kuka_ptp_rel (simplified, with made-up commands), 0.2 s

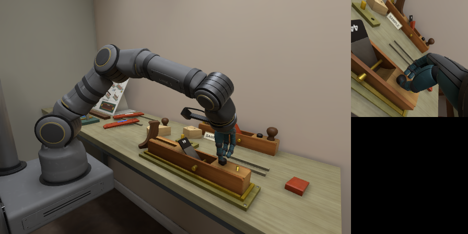R joints 39 37 -46 78 65 76 -95, 326 -424 97, 0 0 -100, 100 -1 0, 16, tips 13 26 104, 18 54 105, 4 54 105. Torso joints 499. Base. Camera -122 -622 335, 74 62 -27, 65 -76 3

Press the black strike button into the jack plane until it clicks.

PTP_REL {A1 0.06, A2 0.12, A3 0.10, A4 0.19, A5 0.11, A6 -0.19, A7 -0.25}
GRIP(9.0)
SET_thumb({thumb_x 0.1, thumb_y 3.0, thumb_z 0.0})
SET_index({index_x -0.1, index_y -3.5, index_z 0.0})
SET_middle({middle_x 0.0, middle_y -2.6, middle_z 0.0})
